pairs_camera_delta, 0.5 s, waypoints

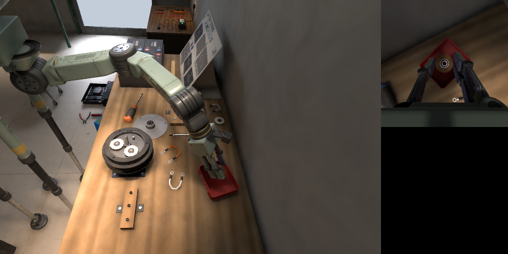R 91 127 651, 41 76 50, -42 64 -64, 41. Camera 636, 7 -68 -73

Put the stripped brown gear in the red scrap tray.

position x=+3 y=+22 z=+19 grip=-10
